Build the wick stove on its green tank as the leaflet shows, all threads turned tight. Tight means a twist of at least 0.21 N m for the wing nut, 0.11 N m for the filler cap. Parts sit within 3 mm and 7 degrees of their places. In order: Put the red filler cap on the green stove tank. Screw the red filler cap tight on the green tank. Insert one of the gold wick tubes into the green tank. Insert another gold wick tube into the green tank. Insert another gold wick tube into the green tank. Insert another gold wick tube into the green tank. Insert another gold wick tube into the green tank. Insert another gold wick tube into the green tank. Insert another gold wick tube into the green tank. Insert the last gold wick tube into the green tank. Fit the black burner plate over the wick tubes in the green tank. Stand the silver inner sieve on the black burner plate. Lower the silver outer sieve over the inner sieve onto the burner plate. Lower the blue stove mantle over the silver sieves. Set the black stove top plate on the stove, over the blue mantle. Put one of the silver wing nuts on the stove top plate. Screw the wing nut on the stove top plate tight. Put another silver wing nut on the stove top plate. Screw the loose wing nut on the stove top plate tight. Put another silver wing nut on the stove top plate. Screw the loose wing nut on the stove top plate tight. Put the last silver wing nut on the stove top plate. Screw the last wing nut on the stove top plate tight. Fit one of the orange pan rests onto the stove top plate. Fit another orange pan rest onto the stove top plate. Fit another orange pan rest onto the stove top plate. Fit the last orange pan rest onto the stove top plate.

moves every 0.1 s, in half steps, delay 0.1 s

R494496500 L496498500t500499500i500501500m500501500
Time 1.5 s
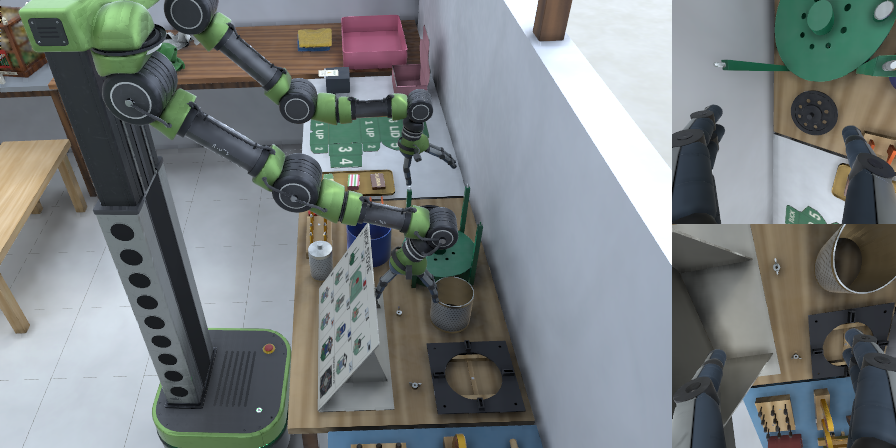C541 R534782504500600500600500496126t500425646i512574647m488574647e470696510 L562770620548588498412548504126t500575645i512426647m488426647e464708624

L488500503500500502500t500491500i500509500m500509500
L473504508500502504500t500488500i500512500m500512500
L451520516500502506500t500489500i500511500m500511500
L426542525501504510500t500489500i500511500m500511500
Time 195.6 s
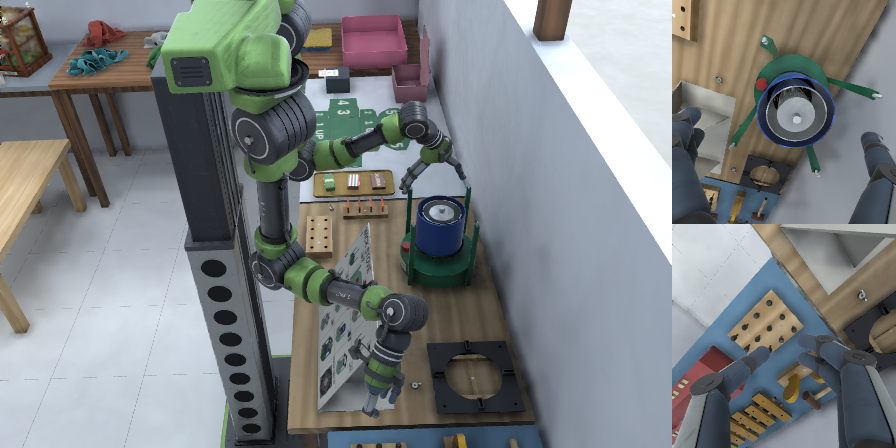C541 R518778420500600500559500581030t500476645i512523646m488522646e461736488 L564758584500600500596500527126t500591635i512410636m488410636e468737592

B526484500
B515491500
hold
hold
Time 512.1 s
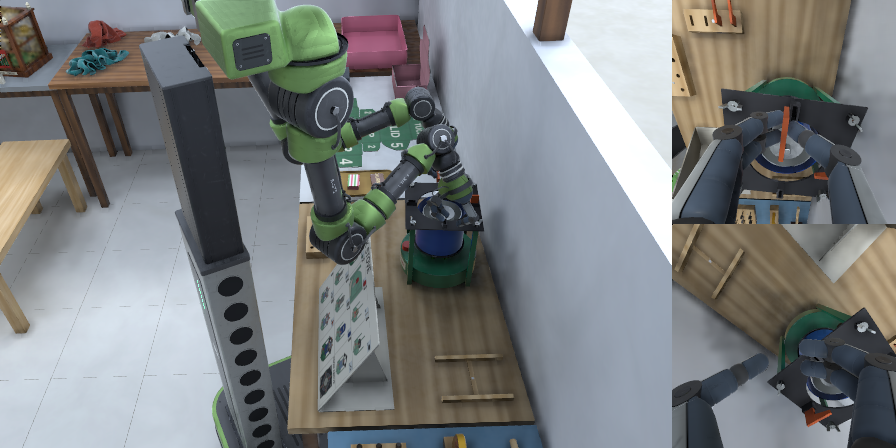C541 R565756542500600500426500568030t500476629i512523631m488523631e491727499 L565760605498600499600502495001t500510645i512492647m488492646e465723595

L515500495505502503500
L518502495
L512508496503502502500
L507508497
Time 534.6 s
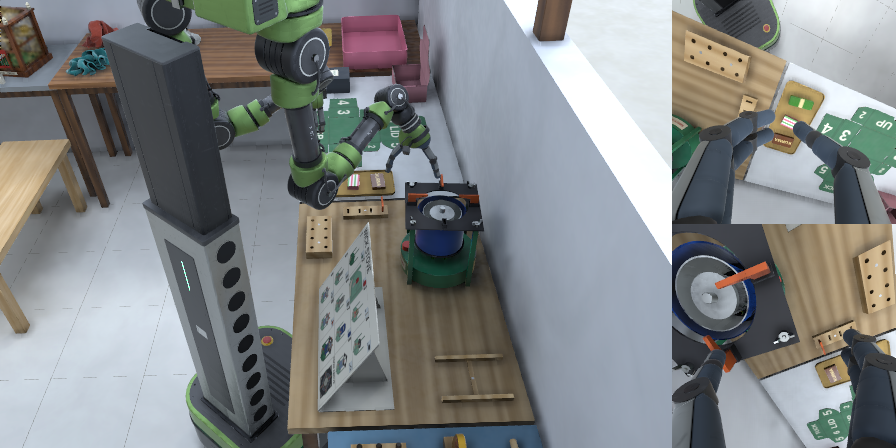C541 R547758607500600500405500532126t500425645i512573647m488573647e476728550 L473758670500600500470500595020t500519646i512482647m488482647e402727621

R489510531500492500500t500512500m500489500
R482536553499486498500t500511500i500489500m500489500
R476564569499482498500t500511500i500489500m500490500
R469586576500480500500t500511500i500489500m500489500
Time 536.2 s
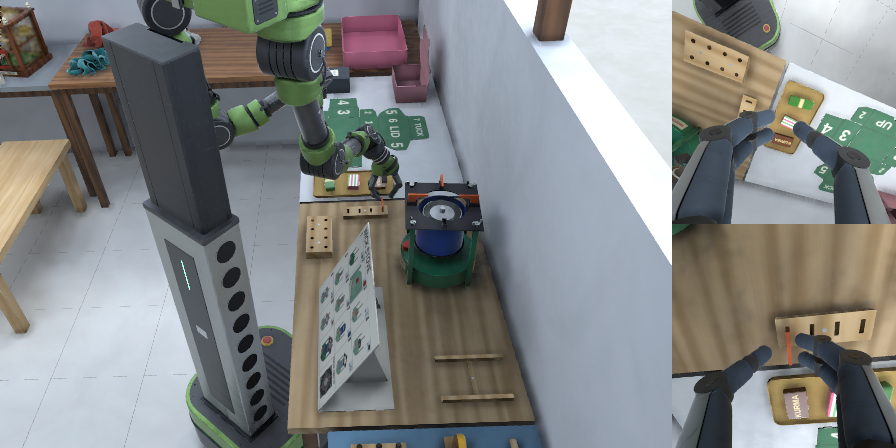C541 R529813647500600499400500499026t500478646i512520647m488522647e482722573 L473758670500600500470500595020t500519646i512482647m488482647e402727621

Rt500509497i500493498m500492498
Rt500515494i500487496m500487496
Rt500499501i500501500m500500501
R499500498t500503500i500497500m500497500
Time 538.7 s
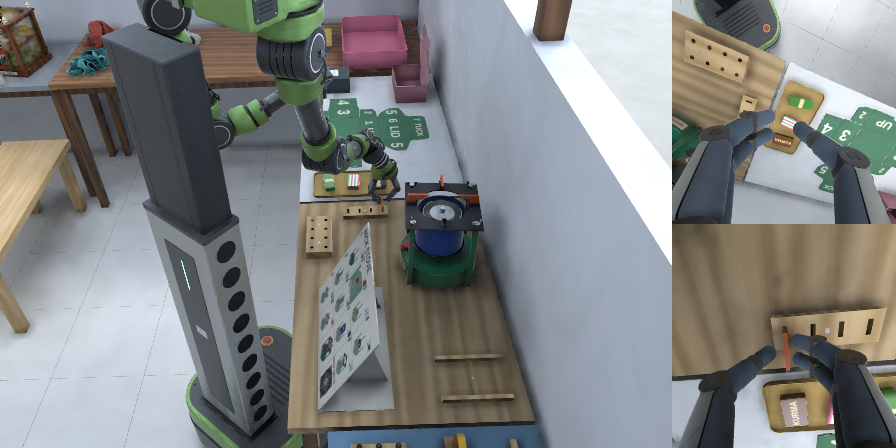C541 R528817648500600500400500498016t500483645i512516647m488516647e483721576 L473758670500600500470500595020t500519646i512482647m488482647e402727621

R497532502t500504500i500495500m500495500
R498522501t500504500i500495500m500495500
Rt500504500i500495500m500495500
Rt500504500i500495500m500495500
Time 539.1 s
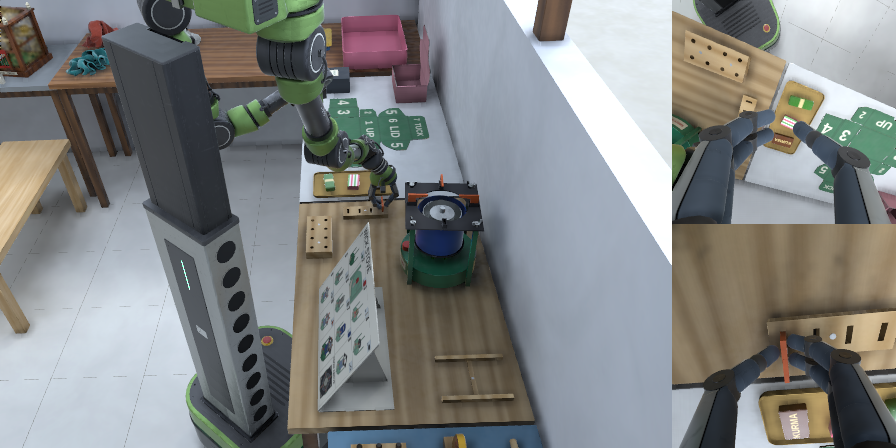C541 R528823649500600500400500498007t500487645i512511647m488511647e485719581 L473758670500600500470500595020t500519646i512482647m488482647e402727621

Rt500499500i500497500m500495500
Rt500502499i500497499m500498499
R499496498t500507497i500495497m500495497
R499484498t500512495i500492496m500493496
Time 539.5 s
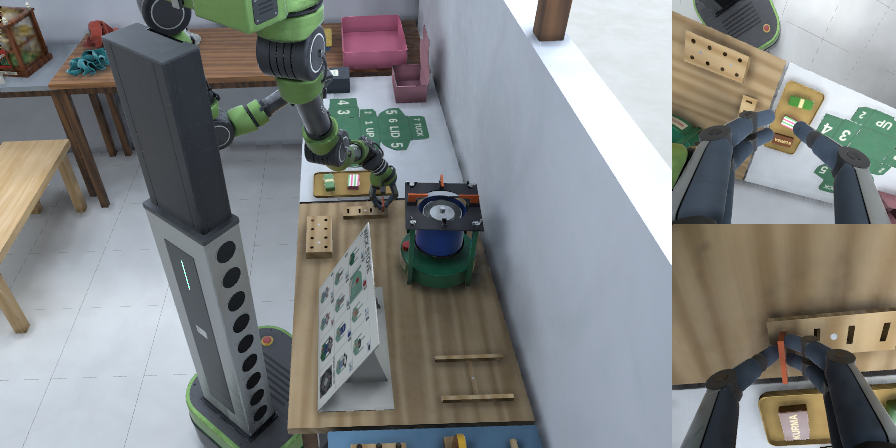C541 R528823649500600501400500498004t500488645i512508647m488508647e485719581 L473758670500600500470500595020t500519646i512482647m488482647e402727621

R499472498
R499466498m500492497
R499468498
R498478497i500492497
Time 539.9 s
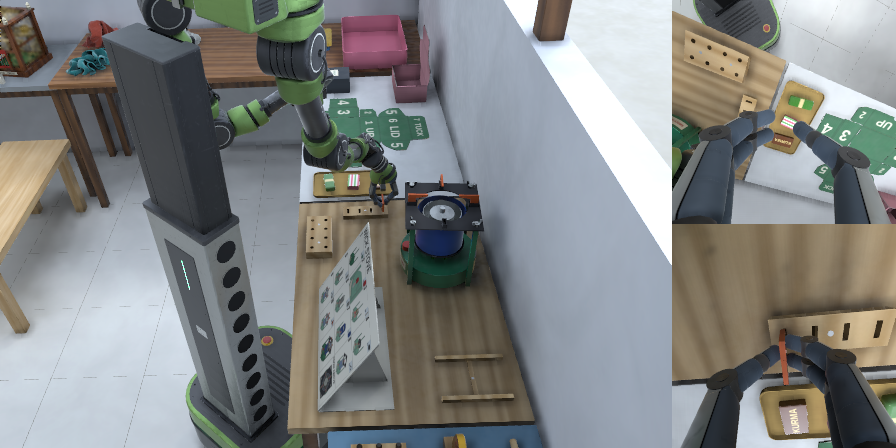C541 R528819649500600500400500498001t500490645i512508647m488508646e483721577 L473758670500600500470500595020t500519646i512482647m488482647e402727621

hold
hold
hold
hold
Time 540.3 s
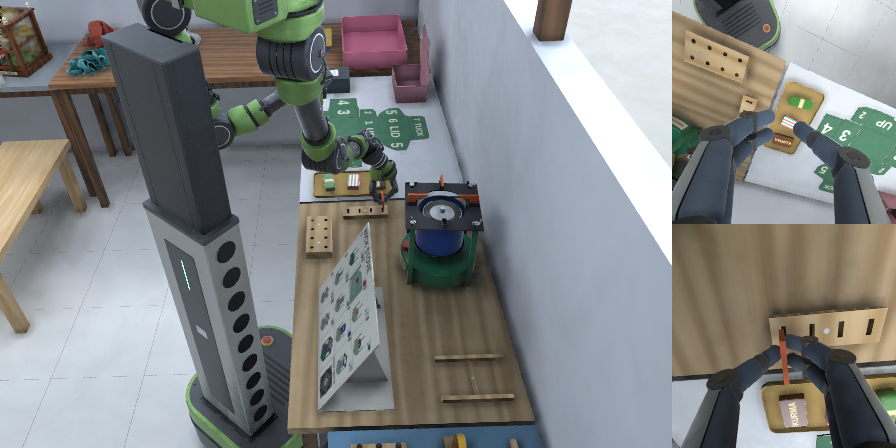C541 R528817649500600500400500498001t500490645i512508647m488508647e483721576 L473758670500600500470500595020t500519646i512482647m488482647e402727621

hold
R499476496
R499452488
R498424472
R497404452
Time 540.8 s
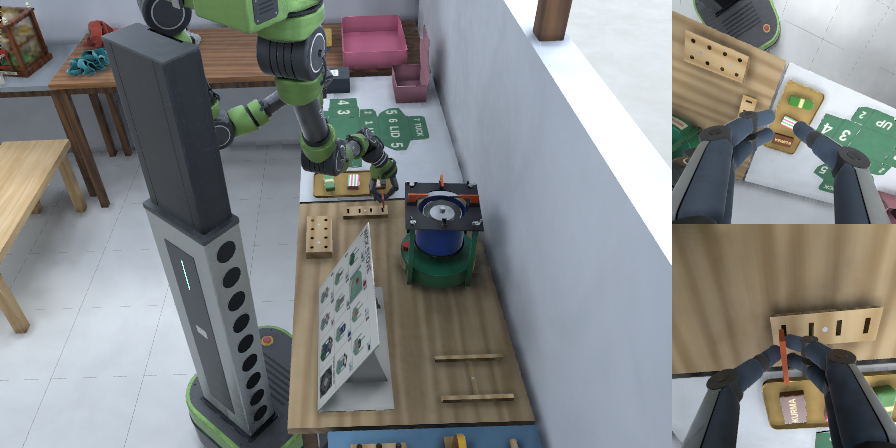C541 R528813648500600501400500498001t500490645i512508647m488508647e481723571 L473758670500600500470500595020t500519646i512482647m488482647e402727621

R495396431
R494396415498502501500
R495402405
R496408400498502501500
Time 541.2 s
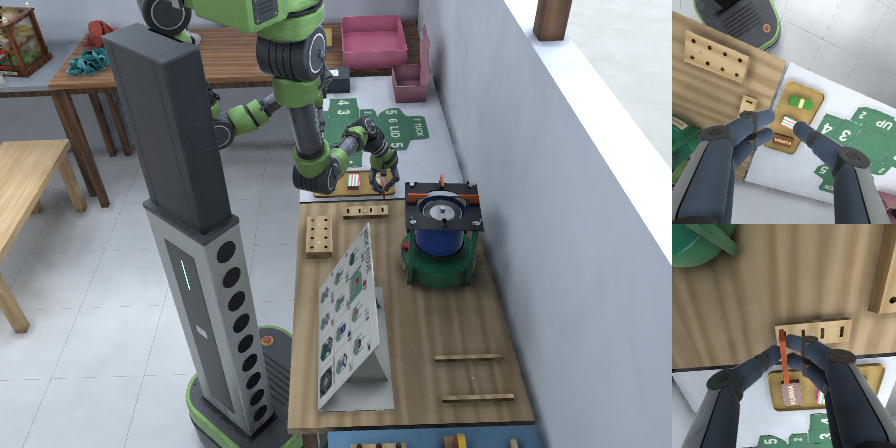C541 R527797638500600501400500498001t500490645i512508647m488508647e477727559 L473758670500600500470500595020t500519646i512482647m488482647e402727621

R496414397499502503500
R498416393
R502418391498504501500
R506420390498504501500
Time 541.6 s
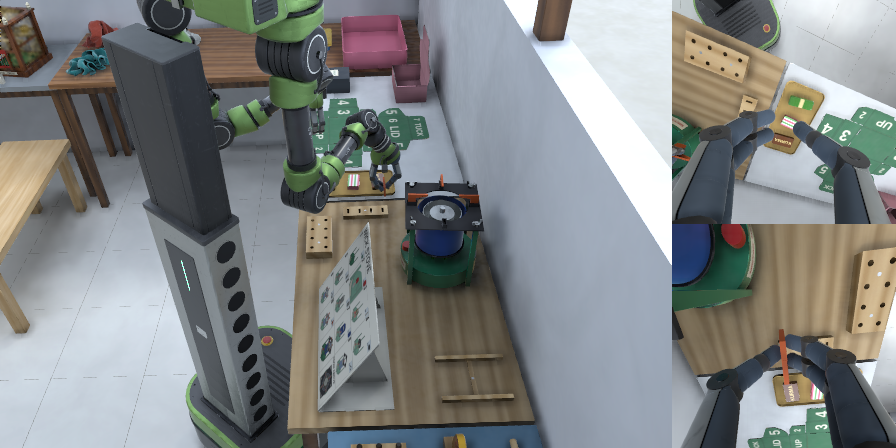C541 R527782620499600501400499500001t500490645i512508647m488508647e470728543 L473758670500600500470500595020t500519646i512482647m488482647e402727621

R511424390498504501500
R518426390501504502500
R525430390499506503500
R535434390
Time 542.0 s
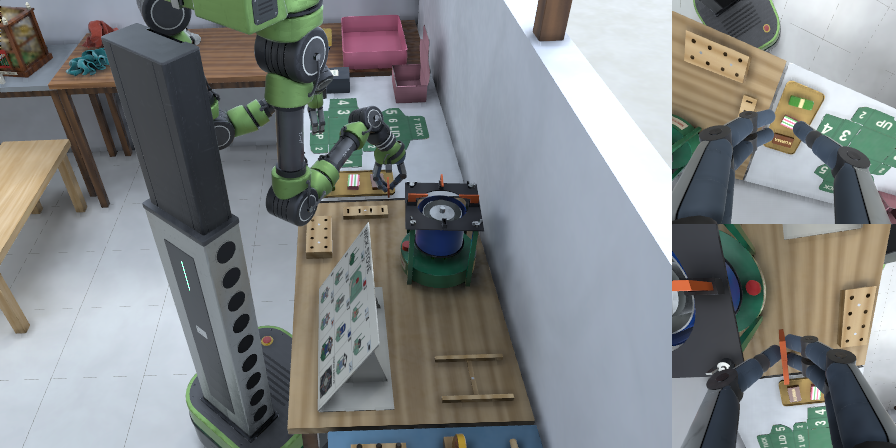C541 R530766599498600501400498502001t500490645i512508647m488508647e460727531 L473758670500600500470500595020t500519646i512482647m488482647e402727621

R549440393498506501500
R561446397
R577454403498504501500
R589462410498504501500
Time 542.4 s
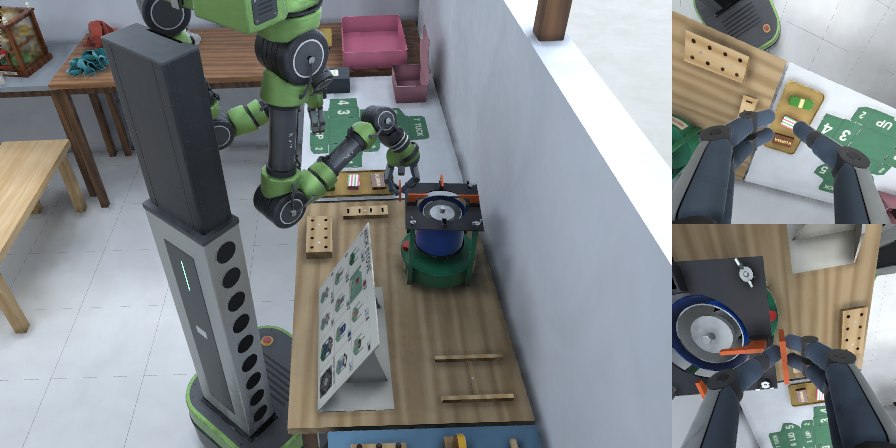C541 R537757582496600501400496505001t500490645i512508647m488508647e456726532 L473758670500600500470500595020t500519646i512482647m488482647e402727621

R597478419
R601492428
R588510444500502500500
R569524459
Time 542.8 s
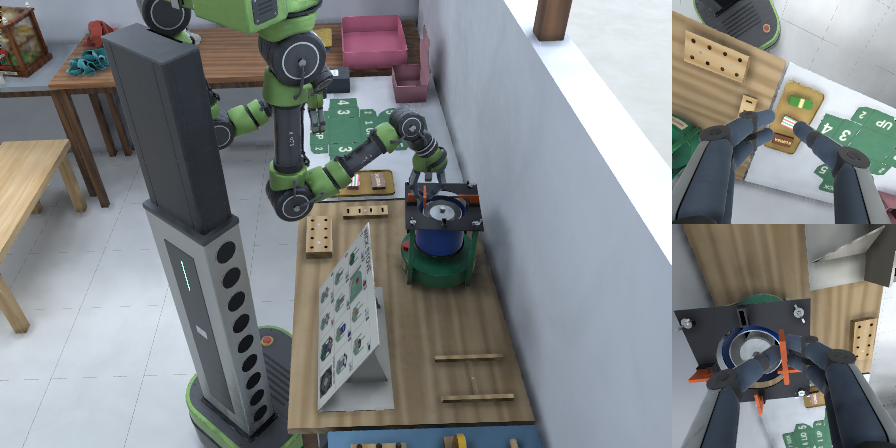C541 R556753567495600501400495507001t500490645i512508647m488508647e466728542 L473758670500600500470500595020t500519646i512482647m488482647e402727621

R539536476
R517536489
R501526497
hold
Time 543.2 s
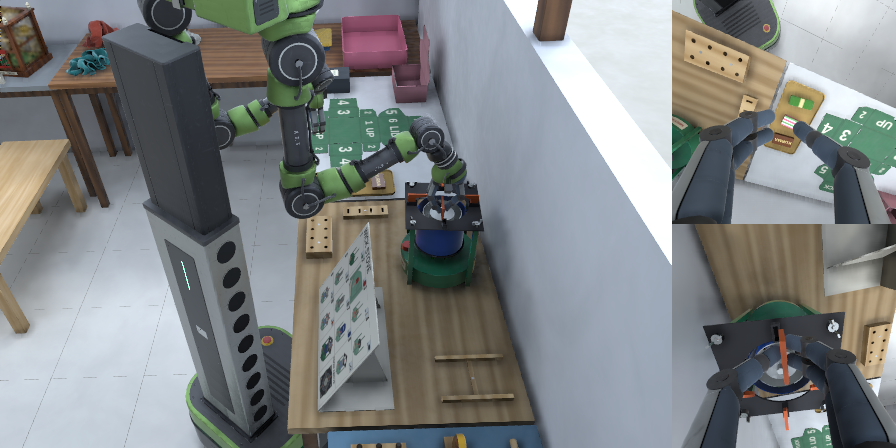C541 R563759562495600501400495508001t500490645i512508647m488508647e468728543 L473758670500600500470500595020t500519646i512482647m488482647e402727621

hold
hold
Rt500508497i500491496m500491496
hold
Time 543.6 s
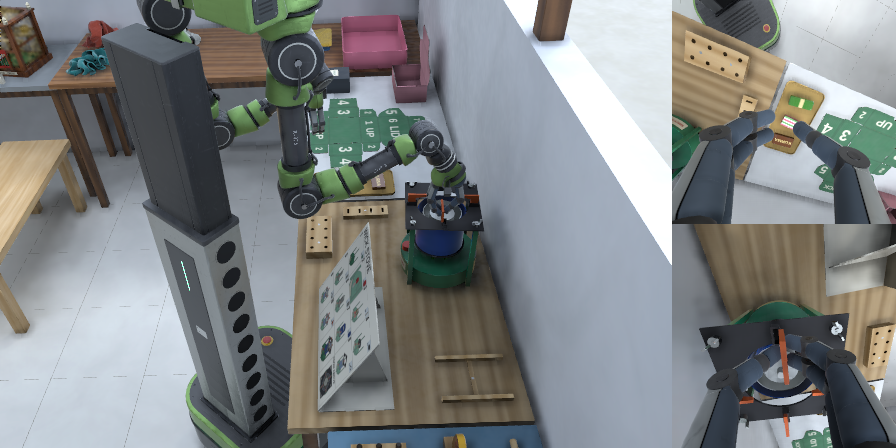C541 R563760563495600501400495508001t500490645i512508647m488508647e468728543 L473758670500600500470500595020t500519646i512482647m488482647e402727621

hold
hold
hold
R506502501499500503500
R511506502498500504500
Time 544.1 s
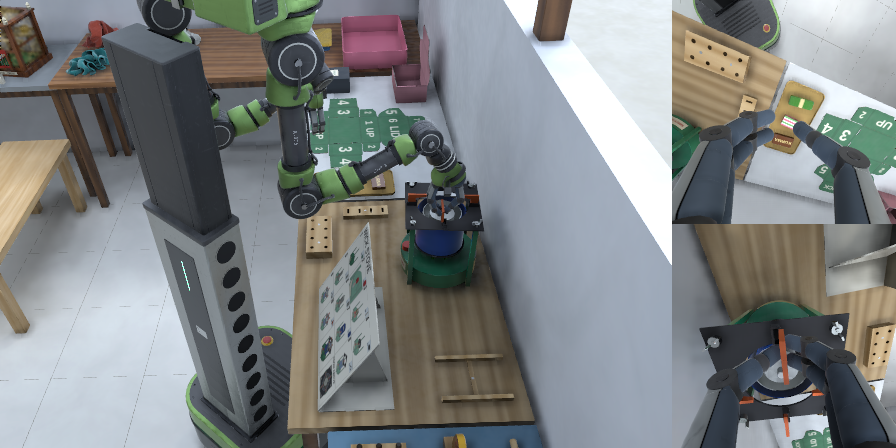C541 R563760563495600501400495508001t500490645i512508647m488508646e468728543 L473758670500600500470500595020t500519646i512482647m488482647e402727621

R511508502
R506508501
R500506500
R497506499
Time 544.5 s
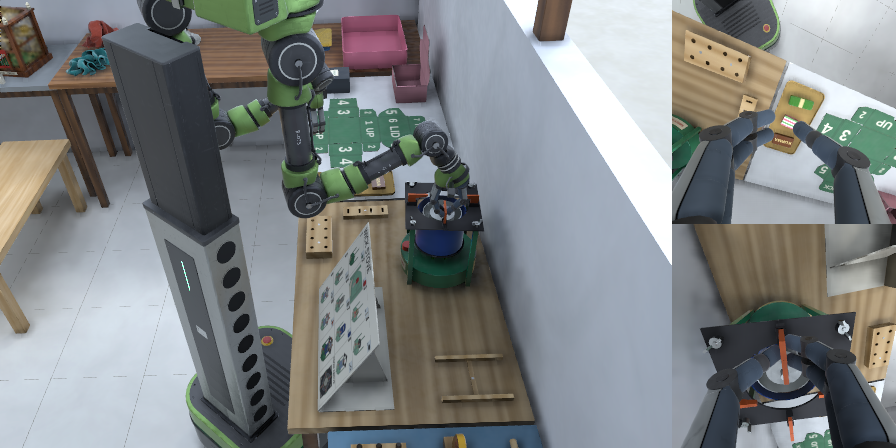C541 R565762563493600500401493508001t500490645i512508647m488508646e470728543 L473758670500600500470500595020t500519646i512482647m488482647e402727621

hold
hold
hold
hold
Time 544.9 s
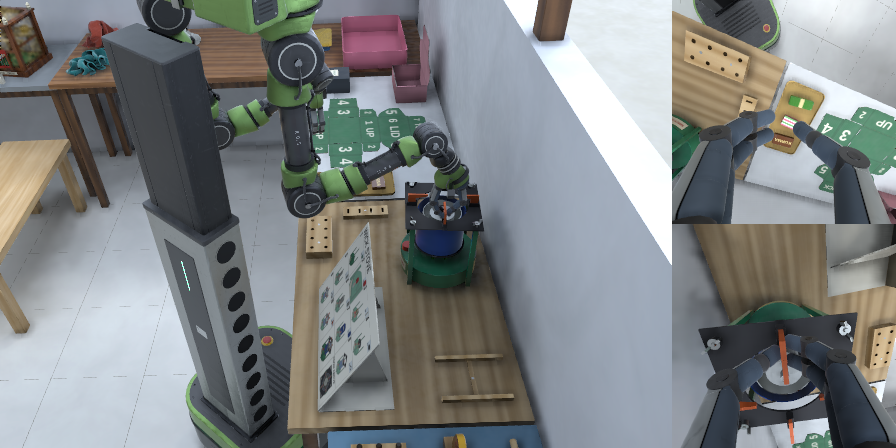C541 R565762563494600500401494508001t500490645i512508647m488508646e470728543 L473758670500600500470500595020t500519646i512482647m488482647e402727621

hold
hold
hold
R496502498
R496506498
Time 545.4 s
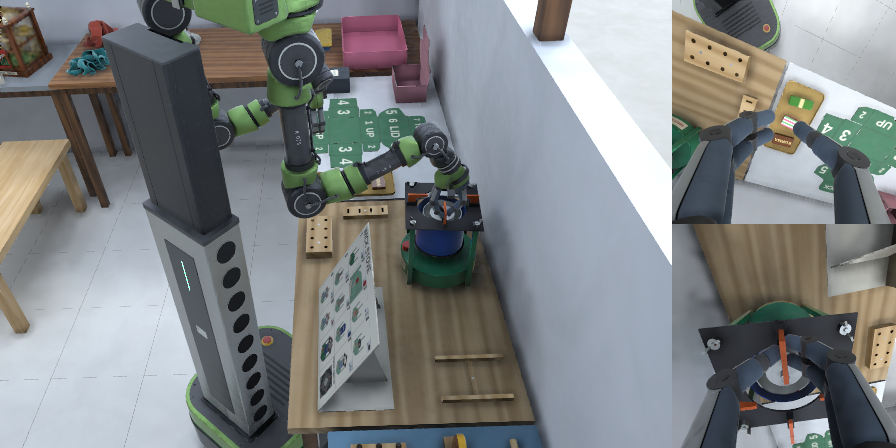C541 R565763563494600500401494508001t500490645i512508647m488508646e470728543 L473758670500600500470500595020t500519646i512482647m488482647e402727621

R497510499
R497508499t500507497i500493497m500494497
R497506499t500502499i500498499m500498499
R497504499t500499500i500501500m500501500
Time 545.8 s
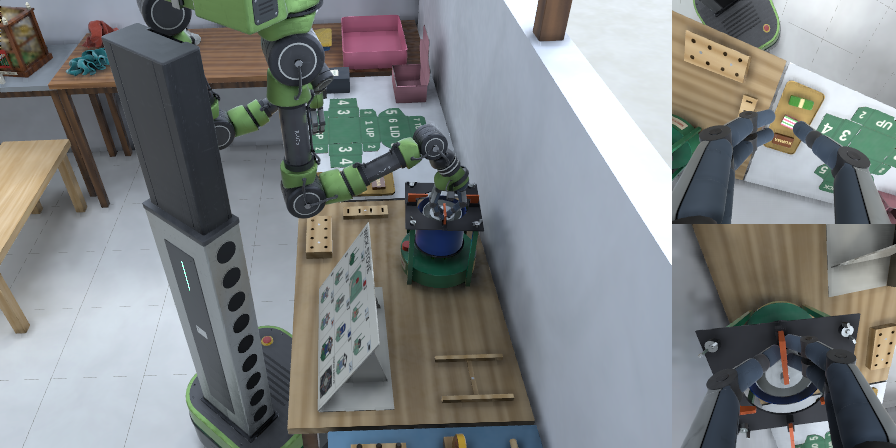C541 R565764563494600500401494508001t500490645i512508647m488508646e470728543 L473758670500600500470500595020t500519646i512482647m488482647e402727621

Rt500498500i500502500m500502500
Rt500497500i500503500m500503500
Rt500496500i500504500m500504500
R499494498t500493500i500508500m500508500
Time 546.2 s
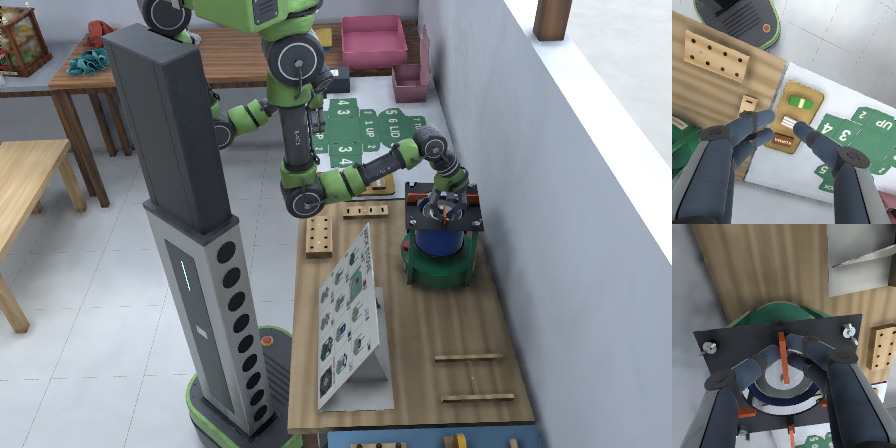C541 R565765563494600500401494508007t500487645i512511647m488511647e469728543 L473758670500600500470500595020t500519646i512482647m488482647e402727621

R499476498t500495500
R499452498i500504500m500504500
R497422499t500491500i500510500m500510500
R497400499501500497500t500483500i500517500m500517500
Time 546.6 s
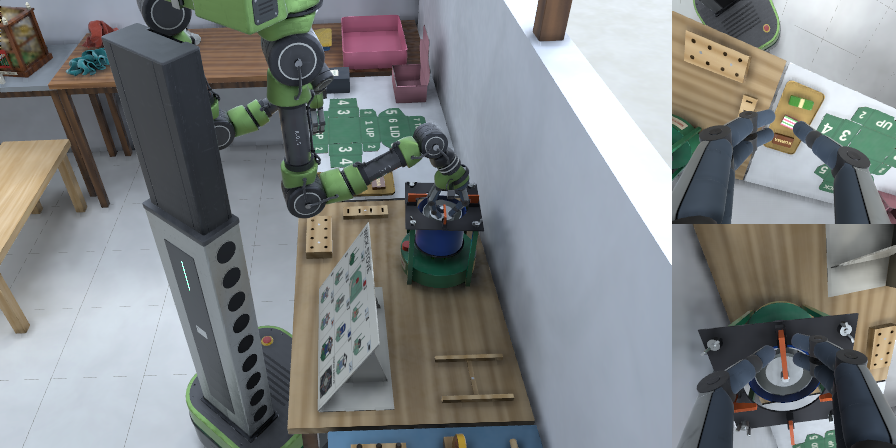C541 R565761563494600500400494508019t500481645i512517647m488517647e470728543 L473758670500600500470500595020t500519646i512482647m488482647e402727621

R496382501501500494500t500481500i500520500m500520500
R496374501500500493500
R496380501500500493500t500493500
R497394499498500494500m500503500
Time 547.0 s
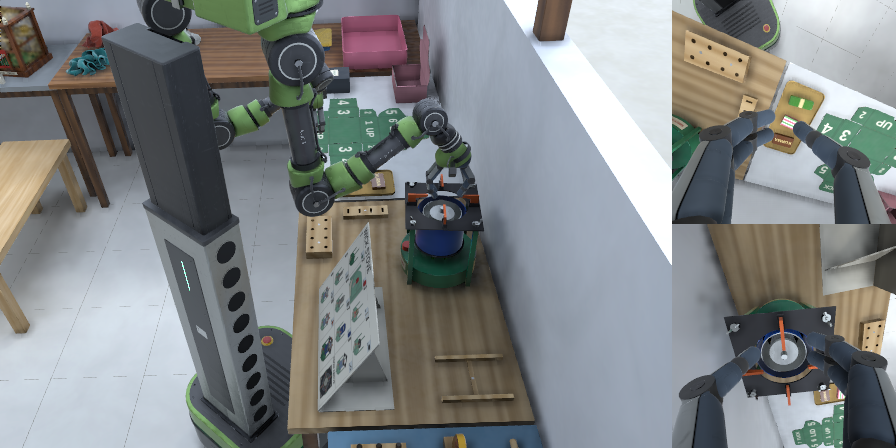C541 R565740563497600501400497508057t500463645i512536647m488536647e478728545 L473758670500600500470500595020t500519646i512482647m488482647e402727621

R497418499
R497442499499500498500
R497466499
hold
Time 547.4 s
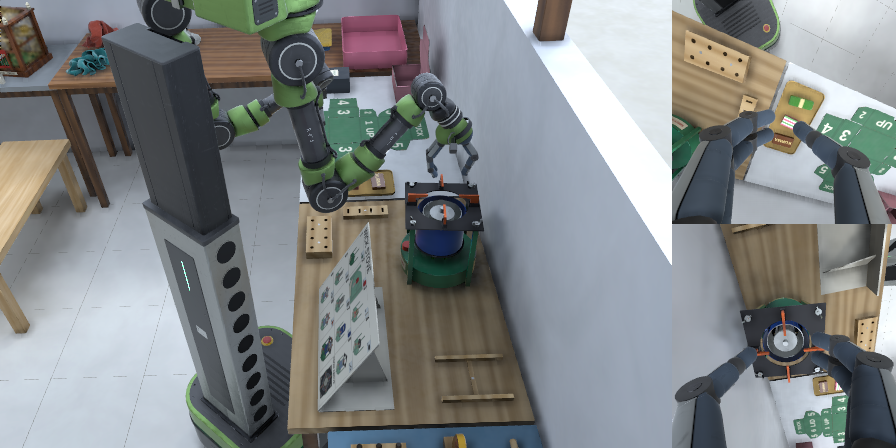C541 R565727563500600500400500508060t500461645i512538647m488538647e484727547 L473758670500600500470500595020t500519646i512482647m488482647e402727621

hold
hold
hold
hold
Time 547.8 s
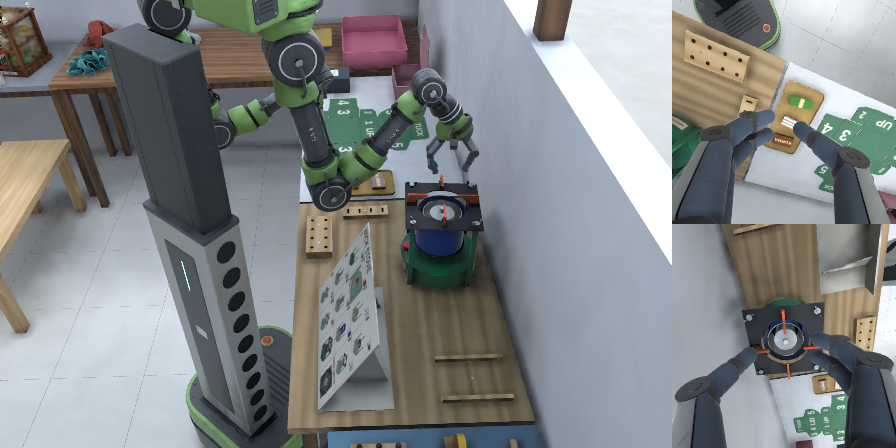C541 R565725563500600500400500508060t500461645i512538647m488538647e486727547 L473758670500600500470500595020t500519646i512482647m488482647e402727621

hold
hold
hold
hold
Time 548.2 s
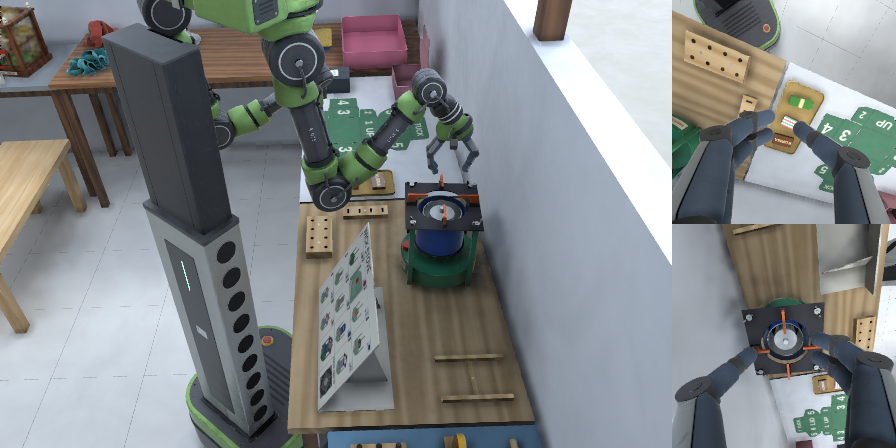C541 R565725563500600500400500508060t500461645i512538647m488538647e486727547 L473758670500600500470500595020t500519646i512482647m488482647e402727621

hold
hold
hold
hold
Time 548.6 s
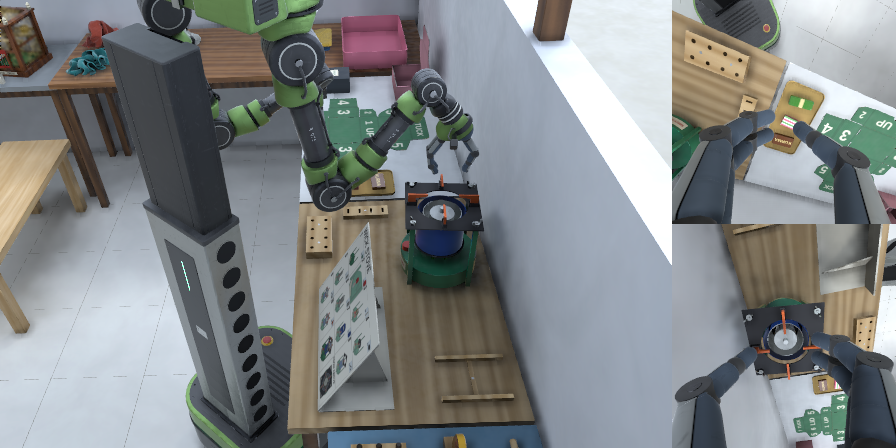C541 R565725563500600500400500508060t500461645i512538647m488538647e486727547 L473758670500600500470500595020t500519646i512482647m488482647e402727621

done
